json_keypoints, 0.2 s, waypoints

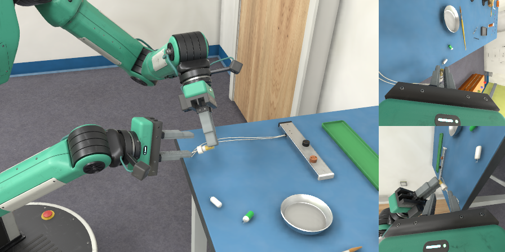R 554 257 89, 37 89 -28, 15 -35 -92, 31. L 592 298 94, 60 -33 -72, 33 -72 61, 11. Camera 1003 -266 610, -53 63 -57, 76 64 0
{"right": {"points": [509.8, 150.9, 122.2, 550.4, 266.2, 112.2, 557.9, 248.3, 65.1]}, "left": {"points": [519.7, 338.1, 180.6, 597.3, 287.1, 103.1, 587.2, 309.3, 84.4]}}

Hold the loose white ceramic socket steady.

{"right": {"points": [511.3, 149.3, 120.1, 551.1, 265.0, 111.2, 559.3, 247.3, 64.0]}, "left": {"points": [519.7, 338.5, 180.5, 596.9, 288.3, 102.3, 587.5, 308.9, 85.0]}}
